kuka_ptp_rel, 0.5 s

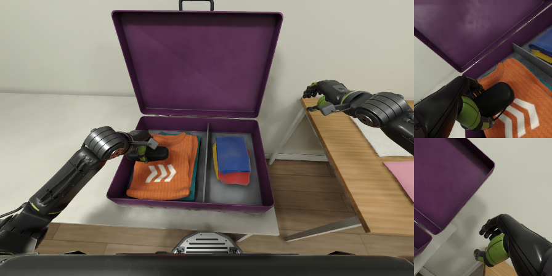R joints 33 75 -32 111 42 -39 40, 554 -374 306, 47 3 -88, 88 8 47, 34, tips 15 22 125, 21 71 125, 4 71 125, -12 72 122, -27 73 109. L joints 18 45 -26 130 28 -90 43, 419 223 176, -1 0 -100, -100 1 1, 56, tips 15 -11 125, 21 -82 125, 4 -82 125, -13 -82 121, -27 -79 109. Torso joints 473. Base. Head 0 52. Camera 98 -2 674, 62 0 -79, 0 -100 0

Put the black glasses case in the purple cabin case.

R: PTP_REL {A1 -0.03, A2 0.03, A3 0.00, A4 -0.05, A5 0.05, A6 0.08, A7 -0.03}
R: GRIP(34.2)
L: PTP_REL {A1 1.38, A2 -2.68, A3 -2.54, A4 0.73, A5 -2.50, A6 -2.55, A7 1.23}
L: GRIP(41.6)
SET_base({forward 0.1, left -0.3, turn_left -0.02})
